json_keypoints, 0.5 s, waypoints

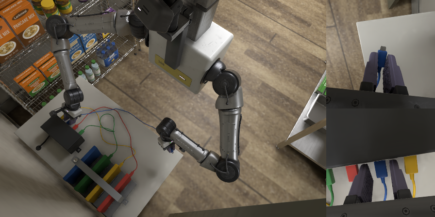R 523 -324 63, 47 1 -88, 1 -100 0, 30. L 302 189 84, 11 34 -93, 96 -29 0, 13. Base. Camera 629 298 1267, -37 -21 -91, -63 78 7
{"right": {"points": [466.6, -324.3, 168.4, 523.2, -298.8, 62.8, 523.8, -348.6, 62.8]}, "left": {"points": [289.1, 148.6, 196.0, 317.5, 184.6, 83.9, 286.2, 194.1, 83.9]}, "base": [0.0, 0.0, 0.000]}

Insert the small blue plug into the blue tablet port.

{"right": {"points": [428.7, -324.0, 211.8, 486.1, -298.6, 106.6, 486.6, -348.3, 106.6]}, "left": {"points": [319.0, 73.1, 229.0, 354.1, 100.3, 117.1, 338.5, 112.8, 117.0]}, "base": [-0.1, 0.0, 0.000]}
